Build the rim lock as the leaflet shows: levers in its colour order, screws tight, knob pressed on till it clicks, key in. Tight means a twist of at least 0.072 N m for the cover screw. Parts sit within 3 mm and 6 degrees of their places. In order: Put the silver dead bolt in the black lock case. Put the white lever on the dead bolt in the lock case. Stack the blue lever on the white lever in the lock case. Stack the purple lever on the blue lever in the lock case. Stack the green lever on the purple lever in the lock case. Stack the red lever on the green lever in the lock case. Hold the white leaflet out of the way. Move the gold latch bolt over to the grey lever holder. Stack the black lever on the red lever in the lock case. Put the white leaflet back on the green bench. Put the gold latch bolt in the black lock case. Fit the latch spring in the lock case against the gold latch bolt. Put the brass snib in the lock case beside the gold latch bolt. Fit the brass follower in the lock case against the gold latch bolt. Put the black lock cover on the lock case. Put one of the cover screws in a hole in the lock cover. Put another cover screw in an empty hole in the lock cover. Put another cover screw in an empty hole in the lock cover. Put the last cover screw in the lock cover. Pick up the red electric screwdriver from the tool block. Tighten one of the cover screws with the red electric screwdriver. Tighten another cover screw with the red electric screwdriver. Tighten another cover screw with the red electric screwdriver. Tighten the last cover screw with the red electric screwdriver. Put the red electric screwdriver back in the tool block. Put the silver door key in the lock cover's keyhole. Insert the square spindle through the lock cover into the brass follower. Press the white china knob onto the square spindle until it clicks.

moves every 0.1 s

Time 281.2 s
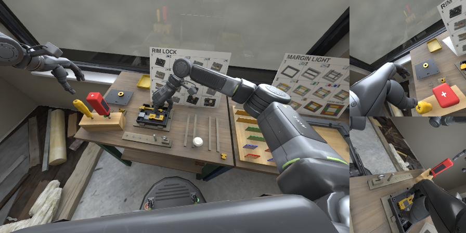C554 R488611341500600500411500455024t515519624i515574625m506543574r490540566l479539560e576569318 L402577348500600500510500401066t515494624i524413626m506413625r490460566l478461559e370556258 E494551

hold
hold
hold
hold
R505500496500498500500t500501500
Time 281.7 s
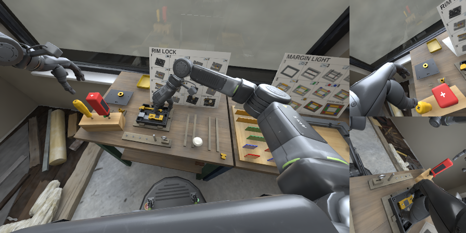C554 R488611341500600500411500455024t515519624i515574625m506543574r490540566l479539560e576569318 L402577348500600500510500401066t515494624i524413626m506413625r490460566l478461559e370555258 E494551

R512500492500496500500t500502500i500498500
R521502486500494500500t500507499i501494499m500500499r500500499l500500499 L502498499
R529503481500491500500t500501500i500499500m500500501r499500500l501500500
R538504475500488500500t500505499i500495499m500500499r500500499l500500499
R542505471500486500500t500499501i500501501m500500501r500500501l500500501
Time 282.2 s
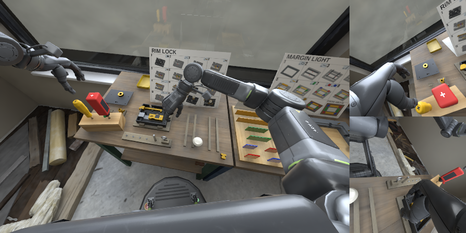C554 R502613332500600500419500442017t515524624i515569625m506543574r490540565l479539559e586571314 L402577348500600500510500401066t515494624i524413626m506413625r490460566l478461559e370555258 E494551

R545506470500485500500t500503500i500497500m500500499r500501500l500501500
R545506469500484500500t500498501i500502501m500500501r500500501l500500501e534499482
R545506469499484500500t500498500e534497481
R546506469499484500500
R546506469499485500500
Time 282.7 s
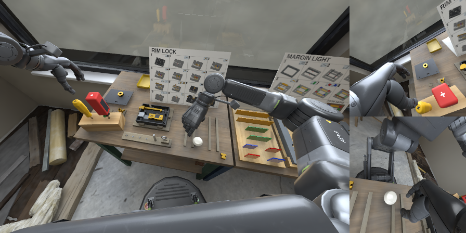C554 R525617316499600500438500422020t515522624i515572626m506543574r490540566l479539560e604571304 L402576348500600500510500401066t515494624i524413626m506413625r490460566l478461559e370555258 E494551

R545505470500485499500
R546506469500485499500
R545506470499484499500
R545507470499485500500
R541507472500486500500
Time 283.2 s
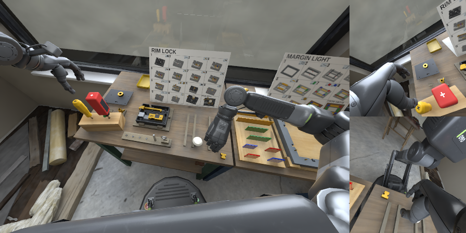C554 R548620301499600500461500408020t515522624i515572626m506543574r490540566l479539560e620569290 L402576348500600500510500401066t515494624i524413626m506413625r490460566l478461559e369555259 E494551

R535510476500488499500
R527512482499491499500
R516513489499495500500e506496490
R508512494500497500500
R503509498
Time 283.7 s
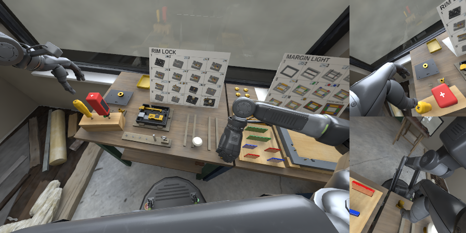C554 R558627294500600500472500404020t515522624i515572626m506543574r490540566l479539560e626567281 L402576348500600500510500401066t515494624i524413626m506413625r490460566l478461559e369556259 E494551

R501506499
R500503500
hold
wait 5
R500501499
R500503499
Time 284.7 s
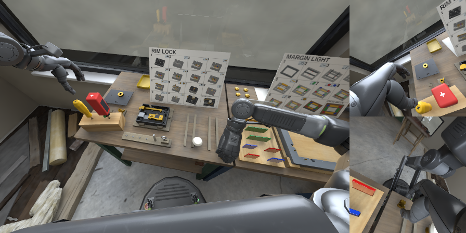C554 R558628294500600500472500404020t515522624i515572626m506543574r490540566l479539560e626567281 L402577348500600500510500401066t515494624i524413626m506413625r490460566l478461559e369556259 E494551

R500508499
R500511500500501500500
R500511500
R500508500
R500504499
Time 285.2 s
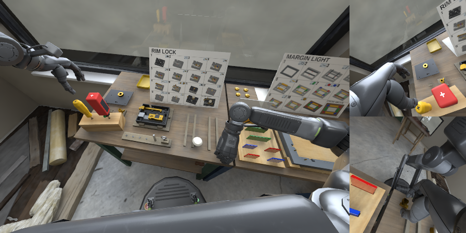C554 R558633294500600500471500404020t515522624i515572626m506543574r490540566l479539560e625569281 L402577348500600500510500401066t515494624i524413626m506413625r490460566l478461559e369556259 E494551

hold
hold
hold
Rt500505500i500494500
hold
Rt500505500i500493499
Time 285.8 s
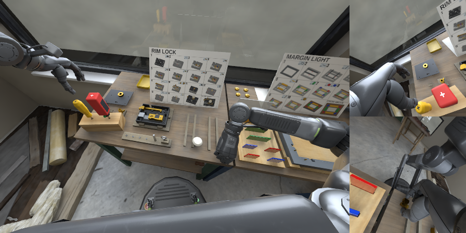C554 R558633294500600500471500404015t515526624i515567626m506543574r490540566l479539560e625569281 L402577348500600500510500401066t515494624i524413626m506413625r490460566l478461559e369556259 E494551

Rt500504500i500493500
Rt500504500
Rt500501500i499500500
Rt500508498i501491497m500500499r500500499l500500499
Rt501517494i503482493m500500497r500500497l501500497
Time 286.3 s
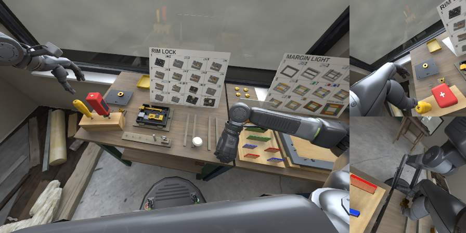C554 R558633294500600500471500404009t515529625i515563626m507543574r490540566l479539560e625569281 L402577348500600500510500401066t515494624i524413626m506413625r490460566l478461559e369556259 E494551

Rt502524491i504476490
Rm500500497r500500497l501501497
R500498500m500500497r500500497l501500497
R500496500m500500497r500500497l500500498
R500492500m500500497r500500497l500500498
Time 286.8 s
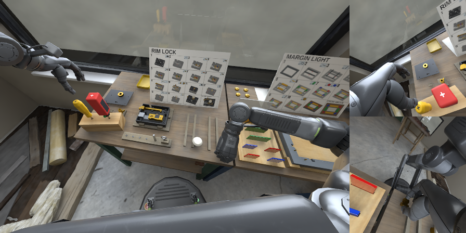C554 R558633294500600500471500404007t515530624i515562625m507544569r490540561l479539555e625569281 L402577348500600500510500401066t515494624i524413626m506413625r490460566l478461559e369556259 E494551

R501487499
R501484499t502523492m500500497r500501497l500501498
R500484500
R500486500m500500497l500501498
R500490499m500500497r499501498
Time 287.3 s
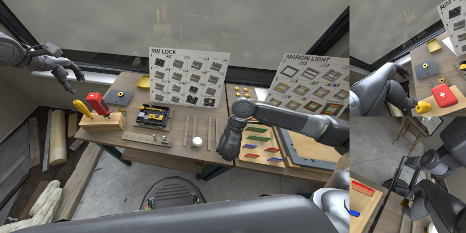C554 R558626294500600500471500404008t515530624i515562625m507544565r490541558l479541552e626567281 L402577348500600500510500401066t515494624i524413626m506413625r490460566l478461559e369556259 E494551

R500494499
R500497500i504477490m500501498r500501499l500501499
hold
Rr500502499
hold
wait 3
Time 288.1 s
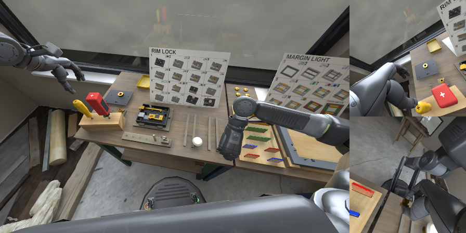C554 R558625294500600500471500404008t515530624i515561625m507545562r490543556l478542551e626566281 L402577348500600500510500401066t515494624i524413626m506413625r490460566l478461559e369556259 E494551

R496496502500503500500
R491491506499508499500
R483484513499516499500
R477479519498523499500
R470473524498529500500
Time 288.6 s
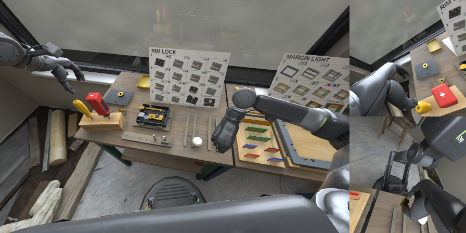C554 R550618300501600498448499415008t515530624i516561625m507545562r490543556l478542551e624566284 L402577348500600500510500401066t515494624i524413626m506413625r490460566l478461559e369556259 E494551

R466470526497532500500e493493514
R463470528497535500500
R464475528497535501500
R464482528498535501500
R464488528498535501500
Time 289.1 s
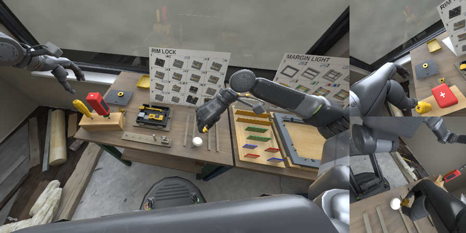C554 R531606315498600492408495461008t515530624i516561625m507545562r490543556l478542551e620564292 L402577348500600500510500401066t515494624i524413626m506413625r490460566l478461559e369556259 E494551

R464494528498535502500
R465498528498535502500
R465500527499535502500
R464499527499535503500e486499515
R465499527500535503500
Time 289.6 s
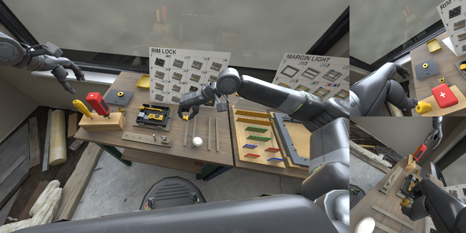C554 R512604329489599492403492523008t515530624i516561625m507545562r490543556l478542551e613565299 L402576348500600500510500401066t515494624i524413626m506413625r490460566l478461559e369555259 E494551

R465500527500535503500
R465500527500535503500
R464500526500535503500
R464501527501536503500
R464503527502536503500
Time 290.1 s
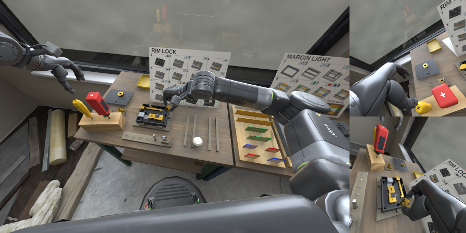C554 R493605344482598499435488575008t515530624i516561625m507545562r490543556l478542551e597569309 L402576348500600500510500401066t515494624i524413626m506413625r490460566l478461559e370555259 E494551

R464506527502536503500
R464509526502535503500
R464512526502536502500
R465514525503535501500
R468514522503532501500e436510504
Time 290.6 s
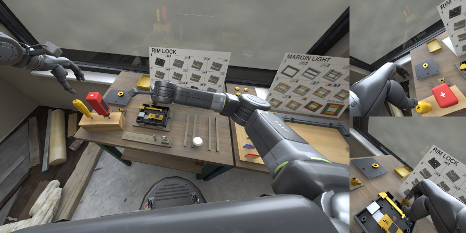C554 R474611358481597513491485598008t515530624i516561625m507545562r490543556l478542551e567578317 L402576348500600500510500401066t515494624i524413626m506413625r490460566l478461559e370555258 E494551

R474514519503527501500e445506499
R482514514503519501500
R490514507502511500500
R497513502501506499500
R500510500
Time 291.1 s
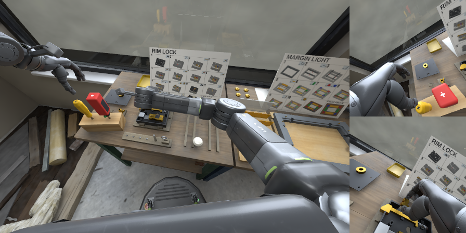C554 R467618364484597520516483597008t515530624i516561625m507545562r490543556l478542551e549582316 L402577348500600500510500401066t515494624i524413626m506413625r490460566l478461559e370555259 E494551

R501507500
R502505499
hold
Rt504523492i504477491
hold
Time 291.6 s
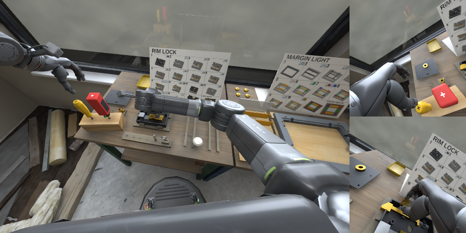C554 R467620364484597520516482597008t515530624i518561625m507545562r490543556l478542551e549583315 L402577348500600500510500401066t515494624i524413626m506413625r490460566l478461559e370555259 E494551

hold
hold
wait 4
R501498500
hold
Rt505523492
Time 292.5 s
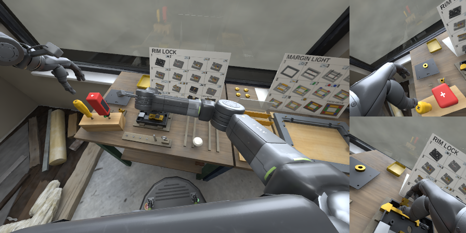C554 R467620364484597520516482597008t515530624i519561626m507545562r490543556l478542551e549583315 L402577348500600500510500401066t515494624i524413626m506413625r490460566l478461559e370555259 E494551

hold
hold
R502499499499502501500
R502500498498505502500
R502502498497507503500
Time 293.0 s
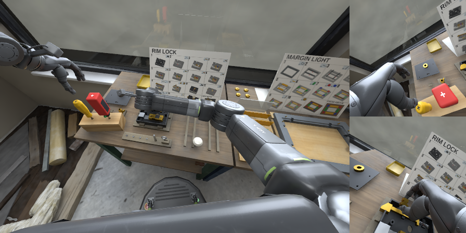C554 R467620364484597519519484597008t517530624i519561626m507545562r490543556l478542551e548583315 L402577348500600500510500401066t515494624i524413626m506413625r490460566l478461559e370555259 E494551

R502502499497508504500
R502501499498507503500
R502501499
R501502499
hold
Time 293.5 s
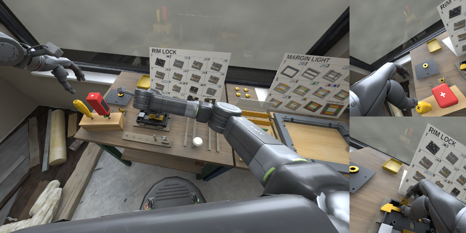C554 R467622364482597518528488595008t517530624i519561626m507545562r490543556l478542551e547585314 L402577348500600500510500401066t515494624i524413626m506413625r490460566l478461559e370555259 E494551

R501500500
R501499501t505523492
R501500501
R501499501499500501500
R502499501497500501500
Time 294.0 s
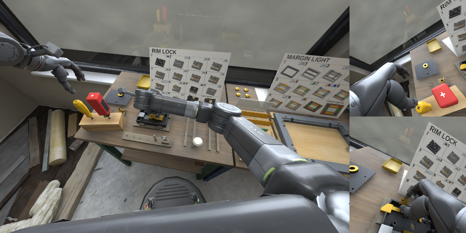C554 R467622364482597517528488595008t519530624i519561626m507545562r490543556l478542551e547585314 L402577348500600500510500401066t515494624i524413626m506413625r490460566l478461559e370555259 E494551

R503499501496500501500
R503499500496500501500
R504499500495500501500
R503500500495500500500e498495503
R502500501495501498500
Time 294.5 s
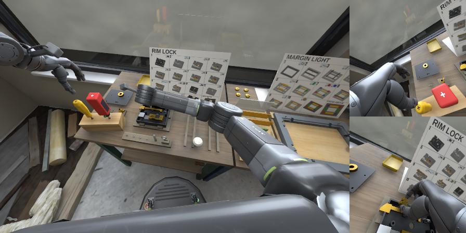C554 R468622365480598509528496596008t520530624i519561626m507545562r490543556l478542551e547584314 L402577348500600500510500401066t515494624i524413626m506413625r490460566l478461559e370556259 E494551

R500501500495501496500
R499501500495500494500e486489503
R498501499495500493500t500523492e485484504
R498502499495500492500e483482504
R498503499495500492500e482483503
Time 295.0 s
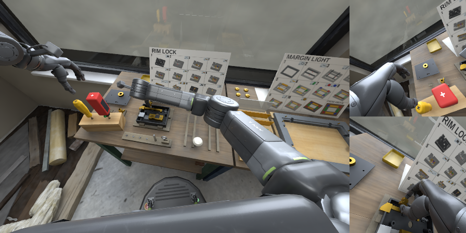C554 R468623365491600501529502596008t520530624i519562626m507545562r490543556l478542551e541578316 L402576348500600500510500401066t515494624i524413626m506413625r490460566l478461559e370555259 E494551

R497504499497500492500
R501499499500500500500
R502499499
hold
hold
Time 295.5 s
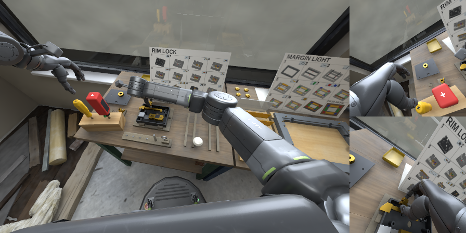C554 R468623365494600499529503596008t520530624i519561626m507545562r490543556l478542551e539575317 L402576348500600500510500401066t515494624i524413626m506413625r490460566l478461559e370555259 E494551

hold
hold
hold
R501499499502498500500
R500499498505496499500t500523492i501476490
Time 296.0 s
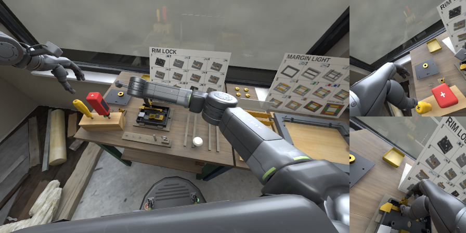C554 R468622365494600500528502596008t520530624i519562626m507545562r490543556l478542551e540575317 L402576348500600500510500401066t515494624i524413626m506413625r490460566l478461559e370555259 E494551

R500498498507494498500e506498501
R501498497507494498500
R501498497509491498500
R501498496511488498500
R501498497509490498500
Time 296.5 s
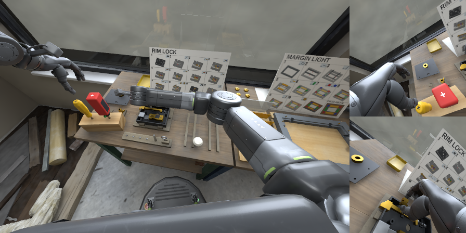C554 R468622364497599514514486598008t518530624i519562626m507545562r490543556l478542551e544575317 L402577348500600500510500401066t515494624i524413626m506413625r490460566l478461559e370555259 E494551

R502498498
R501498499501499500500
hold
hold
hold
hold
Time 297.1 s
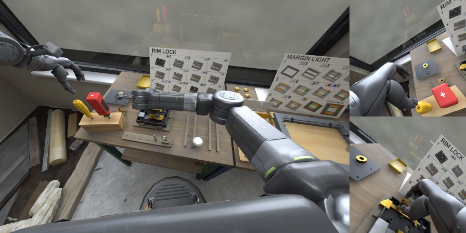C554 R468622364497598518510483598008t518530624i519561626m507545562r490543556l478542551e546575318 L402577348500600500510500401066t515494624i524413626m506413625r490460566l478461559e370555259 E494551

R501499499500501500500
R501499499500503500500
R501499498500504499500
hold
R500500499500501498500
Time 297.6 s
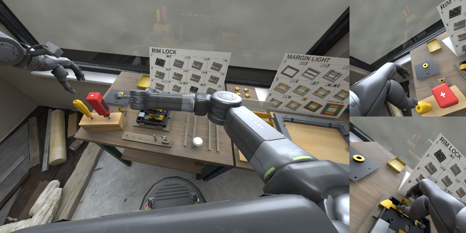C554 R468622364499598518513482598008t518530624i519562626m507545562r490543556l478542551e544575317 L402577348500600500510500401066t515494624i524413626m506413625r490460566l478461559e370555259 E494551

R500500500500501498500
R500499500500502498500
R501499500
R501499501499501500500
R501499501498501500500
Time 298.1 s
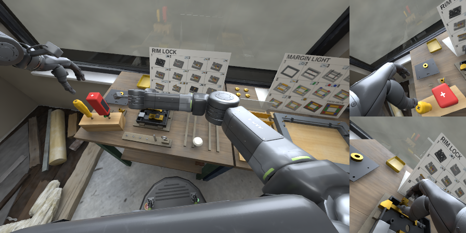C554 R468623365501599517515483597008t518530624i519561626m507545562r490543556l478542551e542575317 L402577348500600500510500401066t515494624i524413626m506413625r490460566l478461559e370555259 E494551

R501499501496501500500
R501500501493501500500
R501501501491501500500
R501501501491501500500e494494501
R501501500493500499500
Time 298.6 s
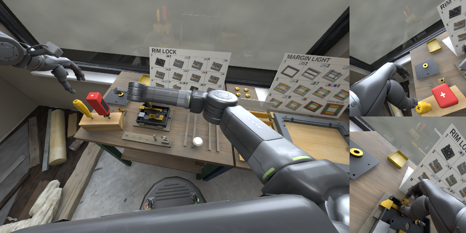C554 R468624365502600503517496598008t518530624i519561626m507545562r490543556l478542551e540574317 L402577348500600500510500401066t515494624i524413626m506413625r490460566l478461559e370555259 E494551

R500501500495500498500
R500502499497500498500
R500502499t503523492
R500502499
R500502499
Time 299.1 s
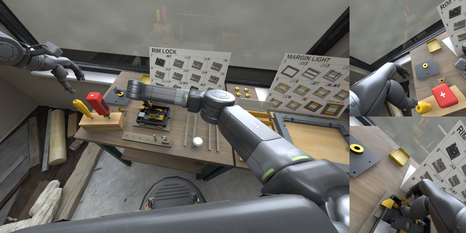C554 R467625365505600500517500599008t518530624i519561626m507545562r490543556l478542551e537573317 L402576348500600500510500401066t515494624i524413626m506413625r490460566l478461559e370555259 E494551

hold
R501500499
hold
hold
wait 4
Rt502515496i500483494
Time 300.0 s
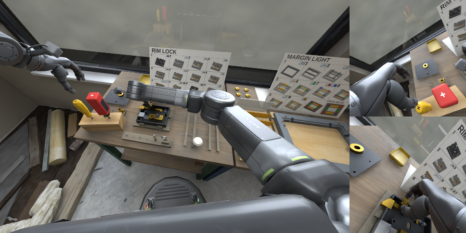C554 R467626365505600500517499599008t518530624i519561626m507545562r490543556l478542551e537574316 L402576348500600500510500401066t515494624i524413626m506413625r490460566l478461559e370555259 E494551

Rt501504499i500496499
Rt500499500i501501500
Rt500499500i501501500
Rt500498500i500501500
Rt500498500i500502500
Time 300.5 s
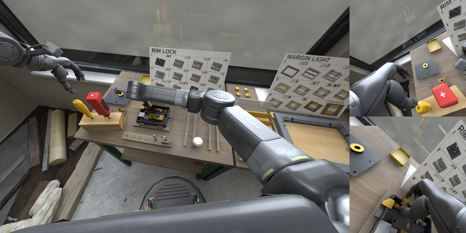C554 R467626365504600500517499599012t518528624i519564626m507545562r490543556l478542551e538574316 L402576348500600500510500401066t515494624i524413626m506413625r490460566l478461559e370555259 E494551

Rt500498500i500502500
Rt499499500i499503500m500499503r500498502l500499502
Rt498500500i498502500m500499506r500499504l500499503
Ri498501499m499500507r500497505l501498506
Ri498500499m499500506r500499506l500499504
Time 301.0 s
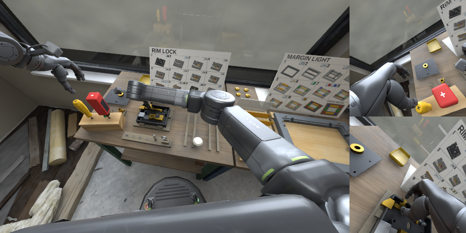C554 R467626365504600500517499599014t516526624i517567626m507544568r490541560l478540554e538574316 L402576348500600500510500401066t515494624i524413626m506413625r490460566l478461559e370555259 E494551

Rt499500500m500500505l500500503
Rm500500502r500501503l500500502
Rm500500502r500500502
R501498499m500500502r500500502
R501495499l501500501
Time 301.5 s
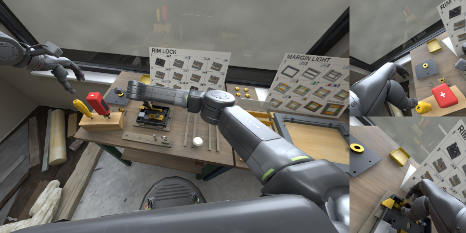C554 R467625365504600500517499599014t515526624i516567625m506543574r490540565l478540558e538574316 L402576348500600500510500401066t515494624i524413626m506413625r490460566l478461559e370555259 E494551

R500489500r500500501
R500482500e499485504
R501477499l500499501e501479506
R507472499e507480507
R515471500499499500500e515485507
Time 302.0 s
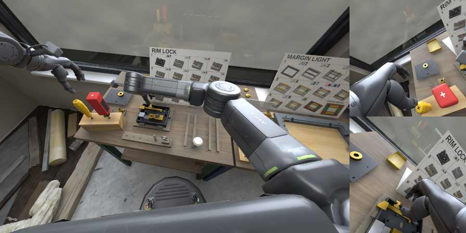C554 R469615365504600500517499599014t515526624i516567625m506543574r490540566l479539560e539567319 L402576348500600500510500401066t515494624i524413626m506413625r490460566l478461559e370555259 E494551

R526471500499498501500e527487508
R536473500500497501500
R545475501500497500500
R551477501499496500500
R553477501499496500500
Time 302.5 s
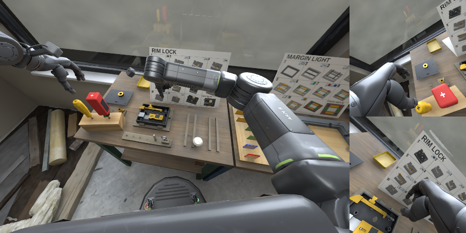C554 R489602366504600500511500599014t515526624i516567625m506543574r490540566l479539560e560562322 L402576348500600500510500401066t515494624i524413626m506413625r490460566l478461559e370555259 E494551

R553477501500496500500e551489496
R553477500500496500500e550487493
R553477500499497500500e549488489
R552477501499497500500e546490486
R552477501500496500500e545490483
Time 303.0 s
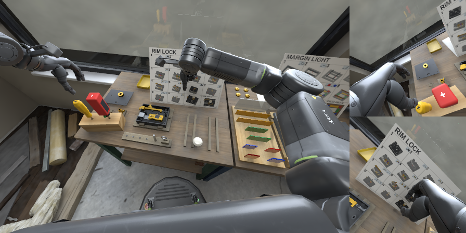C554 R516591367503600500505500600014t515526624i516567625m506543574r490540566l479539560e586556318 L402577348500600500510500401066t515494624i524413626m506413625r490460566l478461559e370555258 E494551

R553478500500496500500e545491480
R553477500499496500500e542494478
R554477501499496500500e539496476
R553478501499496500500
R554477501500497500500
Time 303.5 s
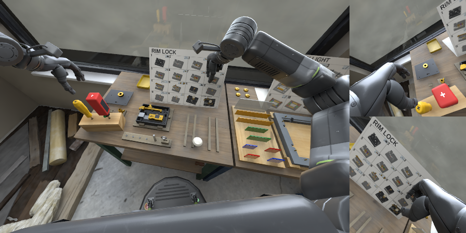C554 R543580367503600499497501600014t515526624i516567625m506543574r490540566l479539560e607553306 L402577348500600500510500401066t515494624i524413626m506413625r490460566l478461559e369556258 E494551

R552477500500497501500
R553477500500496501500
R551478501500496500500
R547480501500497500500
R537484500499497500500
